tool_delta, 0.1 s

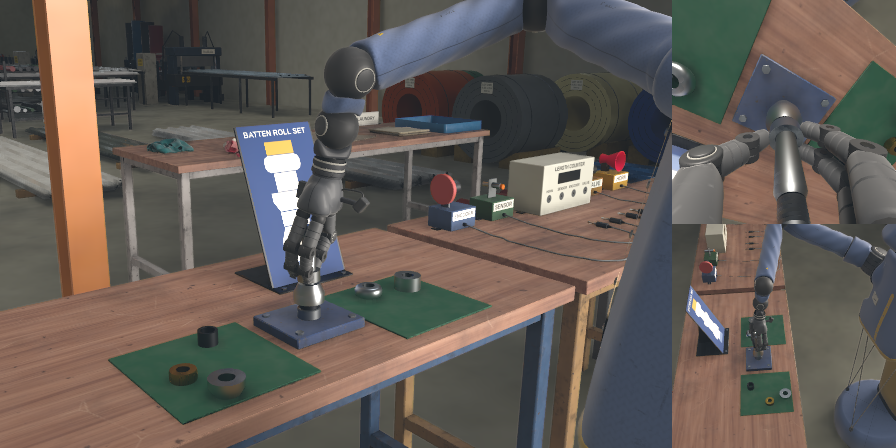R -47 394 1195, -19 98 3, -40 -5 -92, 33, tips 0 -28 176, 15 29 178, -15 26 178. Base. Camera 508, 0 25 97, 100 -1 0

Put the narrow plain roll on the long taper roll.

R502500504500500500485t500512496i500489497m500492498 B500500500
